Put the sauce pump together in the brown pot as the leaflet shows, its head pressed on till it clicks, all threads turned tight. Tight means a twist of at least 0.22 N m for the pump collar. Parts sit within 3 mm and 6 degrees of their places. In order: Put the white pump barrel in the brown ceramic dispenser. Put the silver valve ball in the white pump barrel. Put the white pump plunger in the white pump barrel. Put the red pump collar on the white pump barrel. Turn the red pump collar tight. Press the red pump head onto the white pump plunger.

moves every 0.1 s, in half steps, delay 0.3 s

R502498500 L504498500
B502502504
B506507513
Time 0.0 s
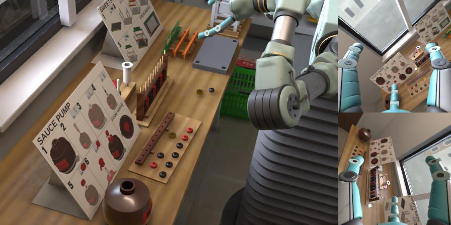C539 R552663611424523439435461566142t500418647i571541647m429541647e622704681 L528631526423537552558507581142t500582647i571459647m429459647e561644437

L500498498 B512514527
B518521540
B524527552
B528533562
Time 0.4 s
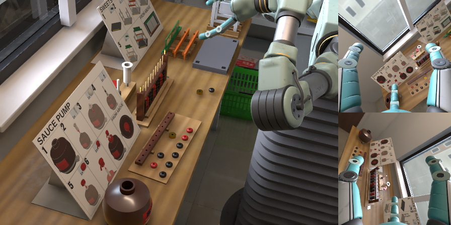C539 R550663608425523437434461564142t500418647i571541647m429541647e619704680 L528630523421537550556507583142t500582647i571459647m429459647e561644435

B531537570
B533540575
B533542578
R507496498 B533542578
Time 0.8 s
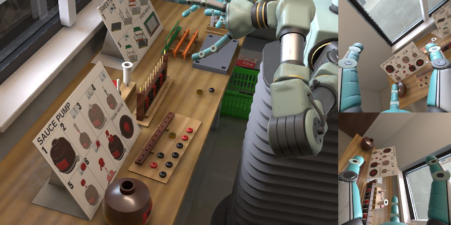C539 R527663583437523426424462553142t500418647i571541647m429541647e588704667 L519631495415537537542507591142t500582647i571459647m429459647e567645416

B532540575
B531537569
B527533562
B523527552
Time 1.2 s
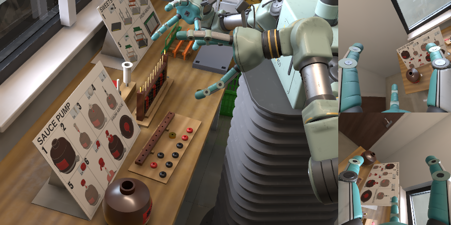C539 R506663542455523414414462535142t500418647i571541647m429541647e547704639 L518631455409537517520507598142t500582647i571459647m429459647e582644389

B518521541
B513514528
B506507514
hold
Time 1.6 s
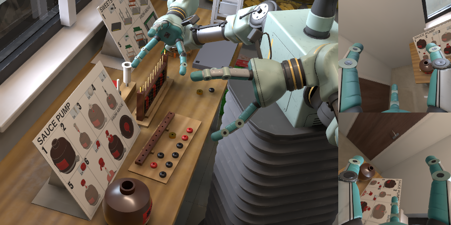C539 R496663508470524408410461519142t500418647i571541647m429541647e518704609 L523631424407537501504506600142t500582647i571459647m429459647e598644370

hold
hold
hold
hold
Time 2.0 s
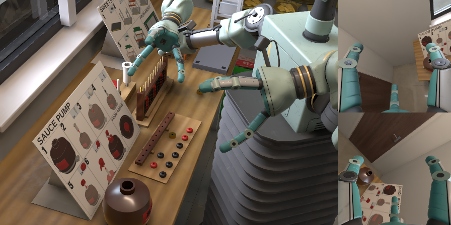C539 R495663502474523406409461516142t500418647i571541647m429541647e511704600 L525631419407537497500507600142t500582647i571459647m429459647e603644365

hold
hold
hold
hold
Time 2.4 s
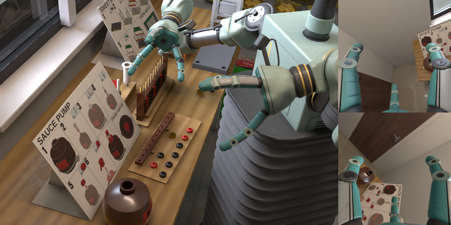C539 R495663502474523406409462516142t500418647i571541647m429541647e511704600 L525631419407537497500507600142t500582647i571459647m429459647e603644365

hold
hold
hold
E496500
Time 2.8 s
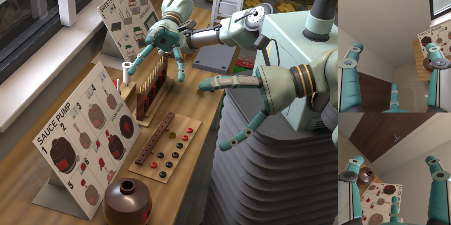C539 R495663502474523406409461516142t500418647i571541647m429541647e511704600 L525631419407537497500507600142t500582647i571459647m429459647e603644365

E478500
E448500
E413500
E385500
E369500
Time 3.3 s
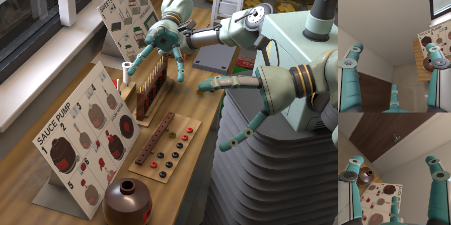C539 R495663502474523406409461516142t500418647i571541647m429541647e511704600 L525631419407537497500507600142t500582647i571459647m429459647e603644365

E368500
E383500
E412500
hold
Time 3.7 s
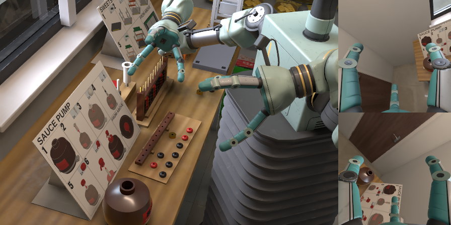C539 R495663502474523406409461516142t500418647i571541647m429541647e511704600 L525631419407537497500507600142t500582647i571459647m429459647e603644365

hold
hold
hold
hold
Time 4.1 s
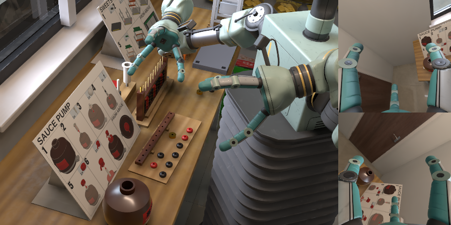C539 R495663502474523406409461516142t500418647i571541647m429541647e511704600 L525631419407537497500507600142t500582647i571459647m429459647e603644365

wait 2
R501482506504500499500t500506500i495497500m505497500
R496470515508502499500t500512500i490494500m510494500
R484472537513504496500t500511500i490494500m510494500
R470488562521506492500t500509499i491495499m509495499
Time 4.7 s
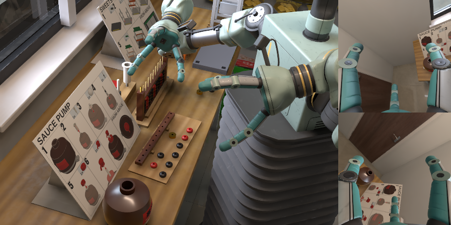C539 R495663502474523406409461516142t500418647i571541647m429541647e511704600 L525631419407537497500507600142t500582647i571459647m429459647e603644365

R458514584530510487500t500506500i491495500m509495500
R454536595539514481500t500505500i490495500m510495500e525438575
R453552593545520476500t500506500i490494500m510494500
R456558587546524474500t500507500i490494500m510494500
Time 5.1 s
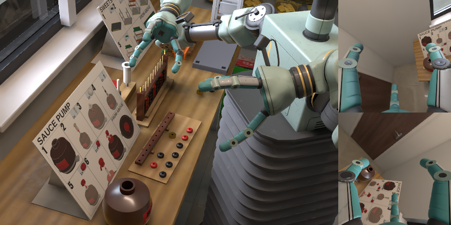C539 R492660507472531409409463515121t500431647i559534647m441534647e509696604 L525631419407537497500507600142t500582647i571459647m429459647e603644365

R461556578547530476500t500508500i490494500m510494500
R466554571545532476500t500508500i490494500m510494500
R469548568543534478500t500508500i490494500m510494500
R473546566541536481500t500508500i490494500m510494500
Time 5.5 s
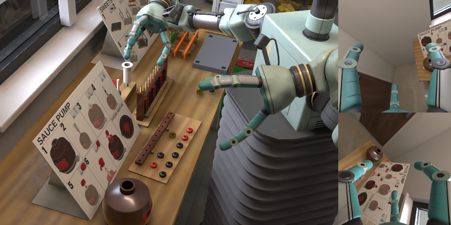C539 R484668523469555423406471516098t500439647i548527647m452527647e513685617 L525630419407537497500507600142t500582647i571459647m429459647e603644365

R475544567540538483500t500509500i491495500m509495500
R477544567538540485500t500511500i495497500m505497500
R478544571536544488500t500512500i496498500m504498500
R480544574535548490500t500508500i499499500m501499500
